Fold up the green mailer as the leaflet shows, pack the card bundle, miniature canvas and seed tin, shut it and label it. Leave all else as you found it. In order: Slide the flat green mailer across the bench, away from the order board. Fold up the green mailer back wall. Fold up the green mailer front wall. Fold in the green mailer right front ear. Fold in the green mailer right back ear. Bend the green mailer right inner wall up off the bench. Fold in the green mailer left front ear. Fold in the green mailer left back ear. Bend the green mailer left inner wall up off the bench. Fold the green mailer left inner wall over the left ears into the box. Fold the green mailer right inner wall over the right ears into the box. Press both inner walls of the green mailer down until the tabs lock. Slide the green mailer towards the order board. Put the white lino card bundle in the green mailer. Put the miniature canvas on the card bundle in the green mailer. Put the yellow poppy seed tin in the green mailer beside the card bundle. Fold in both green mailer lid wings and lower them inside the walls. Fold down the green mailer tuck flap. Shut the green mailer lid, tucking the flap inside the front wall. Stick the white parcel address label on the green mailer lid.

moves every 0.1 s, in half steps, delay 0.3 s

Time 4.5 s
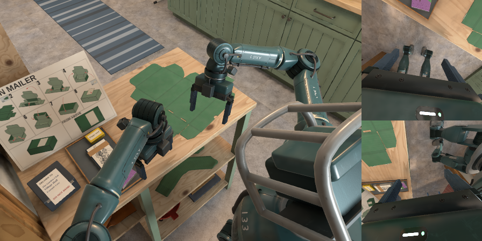C550 R523675400489594468582490443110e599646430 L482678359500600500558500581110e458630288

R502482516514524490500e498454484
R504482518514524492500e500458484
R504482518514522492500e502460484
R504482518512520494500e502462484
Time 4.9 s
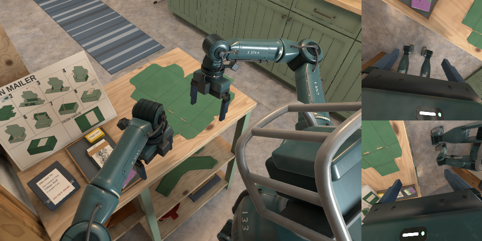C550 R522671403494598480570490429110e597636427 L482678359500600499558500581110e458630288

R506482516512520494500e504468484
R506484516510518496500e506472486
R506486514510516498500e506476486
R506486512508514498500e506478488
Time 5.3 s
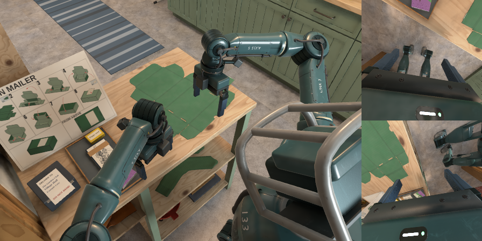C550 R523667407498599490557493418110e597627424 L482678359500600499558500581110e458630288

R506488510506512498500e504484490
R504490510504510498500e502486492
R502496506504506498500
R500498504502504500500
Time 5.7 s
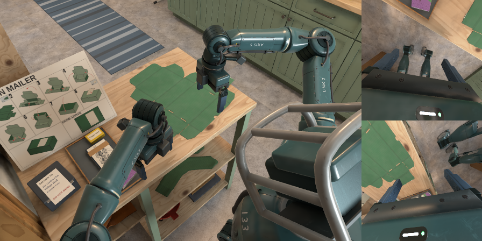C550 R524664410499600497546498411110e598622421 L482678359500600499558500581110e458631288

hold
hold
hold
hold
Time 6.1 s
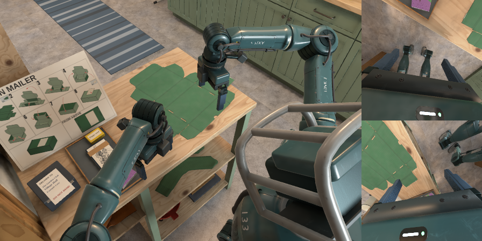C550 R525663411500600500541500409110e598620420 L482678359500600499558500581110e458630288

B500498499
B501495498
R502500500 B502492497
B503488496
B504484495
